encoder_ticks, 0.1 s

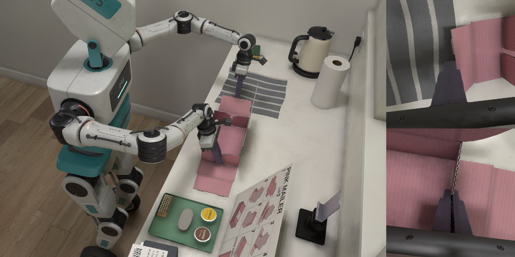R joints 100 13 -110 91 79 -69 84, 538 -28 18, 35 -1 -94, -5 -100 0, 2. L joints 96 48 -98 67 105 -86 15, 558 338 58, 0 -19 -98, -5 -98 19, 0. Torso joints 387. Base. Camera 586 -985 1179, -12 68 -72, 98 21 4
3191,2201,797,3082,2949,1264,3001,2,3140,2597,935,2806,3246,1075,2216,0,387,0,0,2048

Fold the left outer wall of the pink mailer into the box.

3178,2195,789,3070,2947,1271,3000,0,3122,2596,936,2781,3318,1098,2184,5,384,0,0,2048
